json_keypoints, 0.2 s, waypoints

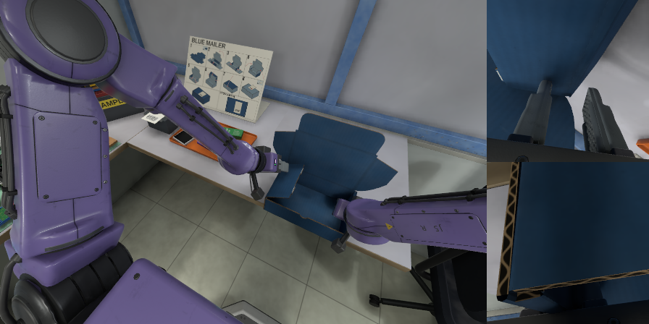R 519 -105 26, 59 -1 -81, 2 100 0, 14. L 530 127 92, 65 -37 -67, 0 88 -48, 34. Base. Camera 117 38 576, 59 31 -75, 46 -89 0
{"right": {"points": [448.2, -104.2, 122.7, 518.9, -122.1, 25.9, 519.5, -88.4, 26.0]}, "left": {"points": [452.6, 170.6, 172.5, 530.0, 150.3, 79.1, 530.2, 102.9, 105.3]}, "base": [0.0, 0.0, 0.000]}

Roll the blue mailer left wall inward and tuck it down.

{"right": {"points": [446.8, -104.3, 114.5, 520.6, -118.4, 19.8, 520.7, -89.3, 20.0]}, "left": {"points": [454.5, 144.8, 163.1, 532.0, 142.8, 67.5, 532.2, 90.9, 84.4]}, "base": [0.1, 0.0, 0.000]}
